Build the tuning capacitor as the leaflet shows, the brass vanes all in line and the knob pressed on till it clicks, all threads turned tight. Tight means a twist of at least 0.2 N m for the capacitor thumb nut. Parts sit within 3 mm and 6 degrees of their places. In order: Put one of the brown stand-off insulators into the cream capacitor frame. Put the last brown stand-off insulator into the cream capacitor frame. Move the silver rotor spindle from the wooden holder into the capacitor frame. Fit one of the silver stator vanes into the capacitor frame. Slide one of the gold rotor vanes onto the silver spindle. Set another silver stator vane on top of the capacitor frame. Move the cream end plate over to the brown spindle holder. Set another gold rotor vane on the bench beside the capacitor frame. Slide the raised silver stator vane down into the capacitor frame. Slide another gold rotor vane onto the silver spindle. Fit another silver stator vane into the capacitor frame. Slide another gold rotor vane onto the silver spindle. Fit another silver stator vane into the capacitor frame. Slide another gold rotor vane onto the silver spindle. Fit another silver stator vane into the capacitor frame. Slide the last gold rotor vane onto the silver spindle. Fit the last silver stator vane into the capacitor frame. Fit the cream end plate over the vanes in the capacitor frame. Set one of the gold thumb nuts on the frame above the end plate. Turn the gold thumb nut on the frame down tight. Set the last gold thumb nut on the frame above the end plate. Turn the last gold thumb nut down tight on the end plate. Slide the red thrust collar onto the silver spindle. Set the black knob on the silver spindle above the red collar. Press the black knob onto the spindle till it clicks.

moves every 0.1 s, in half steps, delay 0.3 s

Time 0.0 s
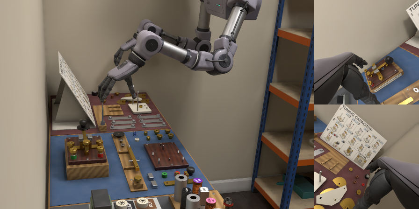C520 R466630762500600500403500476096t515488623i526605624m505606625r484606622l460602603e565605778 L469615577500600500597500524096t515512623i526395624m505394625r484394622l460398603e562589617

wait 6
Rr500498500
Rr502475500l502490504
Rr505445484l508461504
Rr505440458l512439483
Rr502461446l510448455
Rr500488463l504475457
Rr500498483l500497475
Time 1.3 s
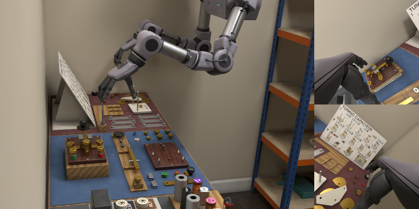C520 R466630762500600500403500476096t515488623i526605624m505606625r487565616l466577609e565605778 L469615577500600500597500524096t515512623i526395624m505394625r484394622l460398603e562589617

Rr500500495l500500493
R498502500t500502501i500498501m500498500l500500495 L504502504500502500500
R488512497499500506500t500505501i499495501m500494500 L518506519500510500500
R482520496497500510500t500508501i499492501m500491500 L535510535500518500500
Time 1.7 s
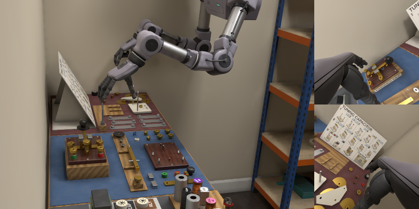C520 R466630762500600500403500476096t515488623i526605624m505606625r489540568l473538564e565605778 L469615577500600500597500524096t515512623i526395624m505394625r484394622l460398603e562589617

R490516497499500508500t500510501i499490500m500490500 L552516552500528502500
Rt500511500i499490500m500489500 L566520565500536502500
Rt500511500i499490500m500489500 L570522570500538502500
Rt500511500i499490500m500489500 L572522572502538502500
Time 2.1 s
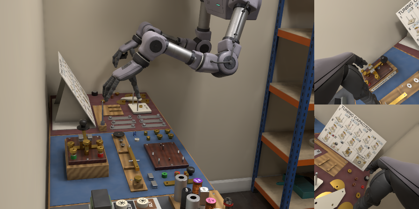C520 R463633761496600499403495476089t515494624i525598626m505599625r489540566l473538560e566605778 L474616583500600499599500515096t515512623i526395624m505394625r484394622l460398603e567590617

Rt500511500i499489500m500489500 L572522570502538502500
Rt500502500i500499500m500497500 L570522570502540502500
Rt500515499i500495500m500494499r500500498l500500499 L570522570502540502500
Rt499500500i500498500m500498500r500499500l500499500 L570522570502538502500
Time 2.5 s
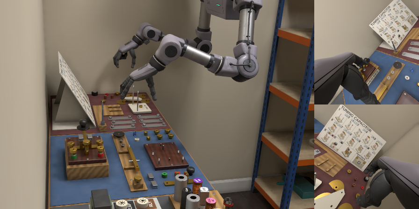C520 R462633761495600499403494476066t515506624i524587626m505587625r489540566l473538560e566605778 L488620596498600499599502490096t515512623i526395624m505394625r484394622l460398603e587593615

Rt500502500i500496500m500495500 L570522570504538502500
Rt500506500i500496500m500497500 L566520565504536502500
R500500500t502525495i499488498m500489497r500501498l500501498 L552516552502530500500
Rt500499500i500498500m500499500r500501500l500501500 L535510535502520500500
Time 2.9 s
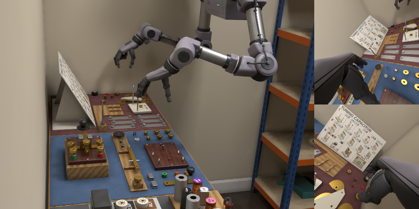C520 R463633761495600499403494476048t515517624i524581626m505580625r489540565l473538559e566605778 L503625612496600500592503462096t515512623i526395624m505394625r484394622l460398603e605591613

Rt500493501 L518506519
hold
Rt500495500
hold
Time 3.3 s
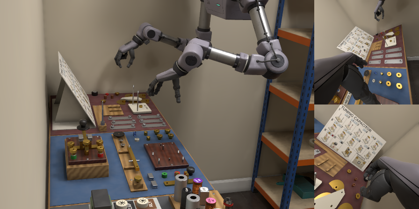C520 R463633761495600499403494476027t516530622i523572625m505572623r489540565l473538558e566605778 L514628623496600502582505442096t515512623i526395624m505394625r484394622l460398603e615588613

hold
L500500500500502500500 B502505498
B506513496
B511521494
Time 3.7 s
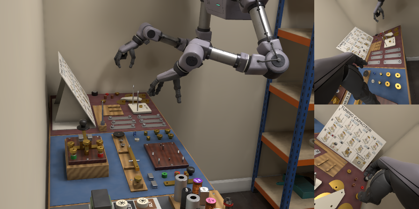C520 R463633761494600499403494476045t515516624i523577626m505577625r489540566l473538559e566605778 L515628624496600503581505442096t515512623i526395624m505394625r484394622l460398603e616588613

B515529491
B518536488
B521542486
B524548485
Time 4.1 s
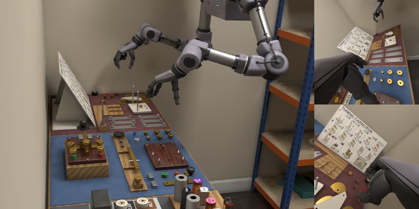C520 R462633757495600499403494477045t515516624i523577626m505577625r489540566l473538559e566605773 L513629620496600503580505440096t515512623i526395624m505394625r484394622l460398603e613588607

B526552484
B529557482
B530559481
B530560480
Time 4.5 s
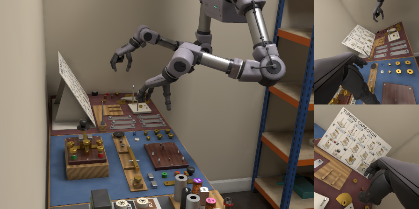C520 R459633740494600499402494481045t515516624i523577626m505577625r489540566l473538559e564605754 L503628600496600503577505436096t515512623i526395624m505394625r484394622l460398603e604588587

B531561480
B531561480
B530558481
B528556482
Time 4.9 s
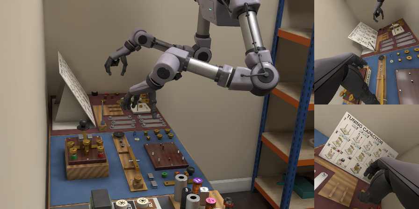C520 R454633719494600500401494487045t515516624i523577626m505577625r489540566l473538559e559605727 L490629577496600504573505432096t515512623i526395624m505394625r484394622l460398603e590588558

B526551484
B523545485
B521541487
B517534489
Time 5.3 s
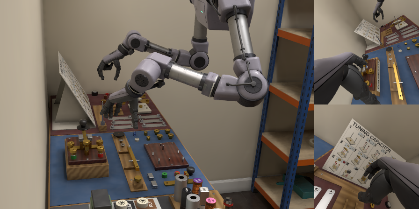C520 R447633698494600500400494493045t515516624i523577626m505577625r489540566l473538559e553605700 L475628554496600503569505428096t515512623i526395624m505394625r484394622l460398603e574588529

B513527491
B509518494
B505510497
hold
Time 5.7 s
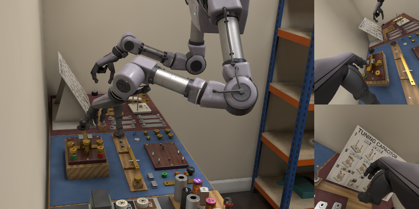C520 R442633685494600500400494497045t515516624i523577626m505577625r489540566l473538559e547605682 L464628540497600504566505425096t515512623i526395624m505394625r484394622l460398603e561588510

hold
R500510526500502500500
R496522552500504500500
R496528573500504500500
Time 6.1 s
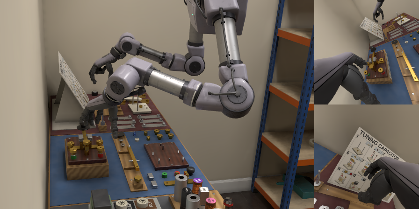C520 R441633683494600500400494498045t515516624i523577626m505577625r489540566l473538559e546605676 L462628537497600504566505425096t515512623i526395624m505394625r484394622l460398603e558587505

R497534581500506500500
R497536585500506500500
R497536585500506500500
R497534585500506500500
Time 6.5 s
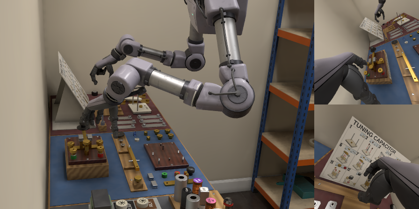C520 R440638695495600500400495500045t515516624i523577626m505577625r489540566l473538559e547603688 L462628538497600504566505425096t515512623i526395624m505394625r484394622l460398603e558587505

R497534583500508502500
R497534583502508502500
R497534583502506500500
R495534583500506500500
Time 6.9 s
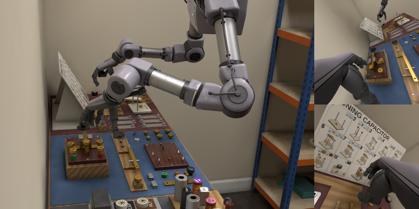C520 R440646713495600500400495505045t515516624i523577626m505577625r489540566l473538559e547597706 L462628538497600504566505425096t515512623i526395624m505394625r484394622l460398603e558587505

R497534585500506500500
R497534585500506500500
R497534583502506500500
R495534583502506500500
